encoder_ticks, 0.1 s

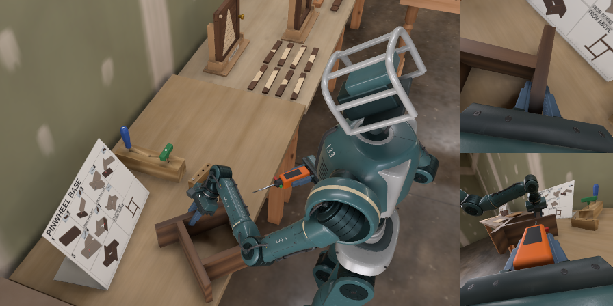R joints -44 5 12 114 -66 58 -112, 267 -160 918, 69 73 0, 73 -69 0, 42. L joints 38 6 -51 77 -2 -98 -91, 542 113 886, 39 40 -83, 72 -69 1, 22. Torso joints 494. Base. Camera 10 1009 2240, 28 -65 -71, -93 -37 -2
1550,2105,2187,3341,1302,2708,773,42,2481,2113,1465,2924,2022,927,1011,22,494,0,0,2048

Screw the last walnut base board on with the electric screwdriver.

1548,2104,2188,3343,1304,2709,772,32,2480,2116,1466,2937,2023,915,1011,0,494,0,0,2048
